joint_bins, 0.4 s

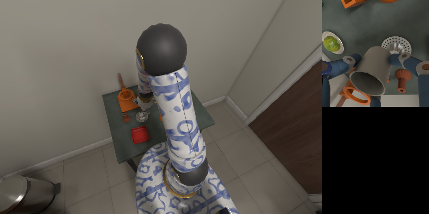R joints -9 23 -7 133 2 3 -114, 485 5 111, 37 -3 -93, -39 90 -19, 48, tips 0 -33 146, 27 16 146, -28 16 146. Torso joints 528. Base. Head -24 55. Camera 6 121 782, 52 -24 -82, -41 -91 0

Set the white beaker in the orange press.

83 162 114 94 134 131 149 60 128 128 128 128 128 128 128 128 128 128 128 128 128 128 128
